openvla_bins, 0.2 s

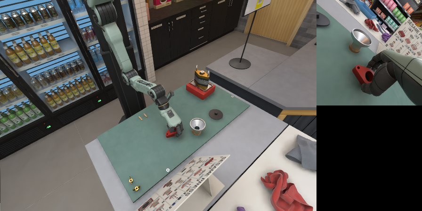R 96 148 966, 4 72 70, 60 54 -59, 49, tips 20 22 149, 31 90 150, 8 90 150, -14 51 68. Base. Camera 1685, -10 -69 -72

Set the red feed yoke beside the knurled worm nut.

128 126 126 128 128 128 75 128 128 128 128 128 128 128 128 128 128 128 128 128 128 128
